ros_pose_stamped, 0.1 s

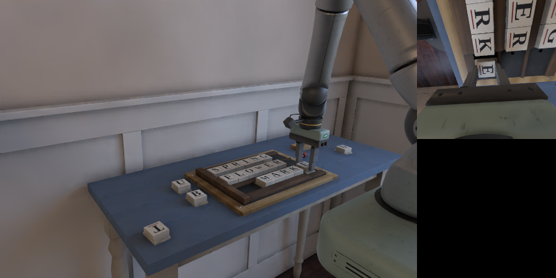R 408 -127 838, 0 0 -100, 100 1 0, 39. Base. Camera -154 639 1212, 78 -55 -31, -57 -82 1
pose: {position: {x: 0.4080, y: -0.1269, z: 0.8378}, orientation: {x: -0.705, y: -0.710, z: 0.001, w: 0.003}}
gripper: {position: 0.0388}
base: {forward: 0.0000, left: 0.0000, turn_left: 0.000}

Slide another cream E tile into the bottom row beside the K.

pose: {position: {x: 0.4080, y: -0.1268, z: 0.8348}, orientation: {x: -0.704, y: -0.710, z: 0.000, w: 0.002}}
gripper: {position: 0.0298}
base: {forward: 0.0000, left: 0.0001, turn_left: 0.000}
